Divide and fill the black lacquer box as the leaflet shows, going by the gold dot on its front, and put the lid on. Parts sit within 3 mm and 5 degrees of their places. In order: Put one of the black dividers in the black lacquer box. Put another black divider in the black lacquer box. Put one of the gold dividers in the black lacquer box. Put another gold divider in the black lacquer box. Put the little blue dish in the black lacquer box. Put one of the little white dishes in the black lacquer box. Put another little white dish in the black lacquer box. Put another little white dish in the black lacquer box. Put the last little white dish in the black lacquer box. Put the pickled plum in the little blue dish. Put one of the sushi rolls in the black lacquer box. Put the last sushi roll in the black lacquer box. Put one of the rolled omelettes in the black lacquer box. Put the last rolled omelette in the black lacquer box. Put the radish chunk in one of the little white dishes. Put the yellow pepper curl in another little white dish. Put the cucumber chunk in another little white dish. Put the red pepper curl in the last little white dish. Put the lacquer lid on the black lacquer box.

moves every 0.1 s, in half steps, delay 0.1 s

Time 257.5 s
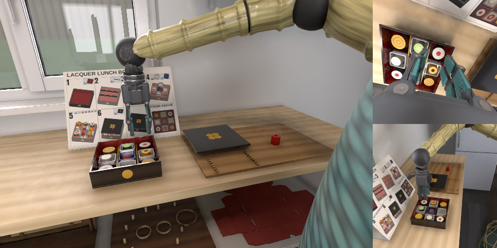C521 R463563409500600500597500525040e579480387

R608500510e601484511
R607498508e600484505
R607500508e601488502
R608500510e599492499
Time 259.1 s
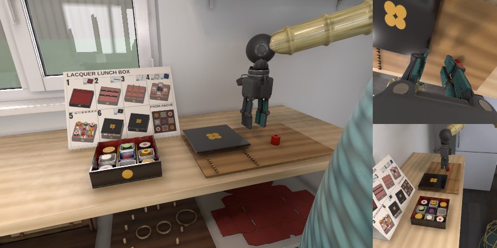C521 R562564417500600500597500525040e674479374

R582516508e564520470
R553520506
R526520502
R507512501
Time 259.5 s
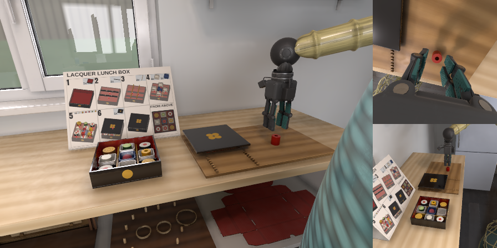C521 R577567419500600500597500525040e683482370

hold
R500500500
hold
hold
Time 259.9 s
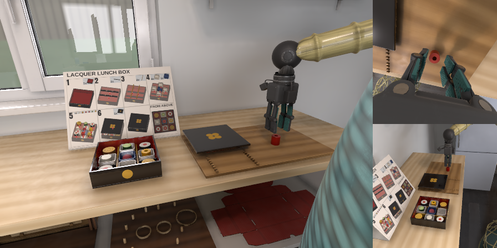C521 R578569419500600500597500525040e683482369

hold
R497500499
R496500497
hold
hold
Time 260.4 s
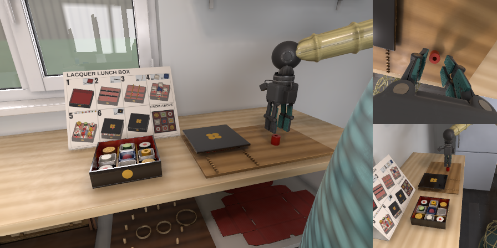C521 R578569419500600500597500525040e683482369

hold
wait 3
R500514500
R500528500
R500532500
